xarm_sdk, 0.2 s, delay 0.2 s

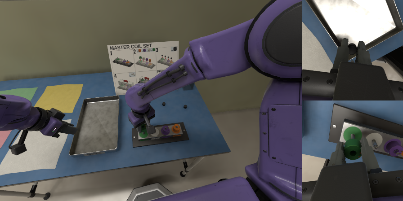R 393 -36 98, 0 0 -100, 39 -92 -1, 32. L 415 246 154, 22 -22 -95, -71 -71 0, 18. Base. Head -12 50. Camera 126 -16 603, 63 -13 -77, -21 -98 0
right.set_servo_cartesian([392.7, -35.6, 97.8, -179.7, 0.1, 22.8])
right.set_gripper_position(292)
left.set_servo_cartesian([415.3, 246.2, 154.2, 179.9, -18.3, -44.8])
left.set_gripper_position(162)
base.move(0.0, 0.0, 0.0)
head.move(-12.1, 50.0)

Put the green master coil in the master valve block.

right.set_servo_cartesian([392.8, -35.3, 90.2, -179.7, 0.0, 23.5])
right.set_gripper_position(0)
left.set_servo_cartesian([415.2, 246.3, 154.2, 179.9, -18.3, -44.9])
left.set_gripper_position(0)
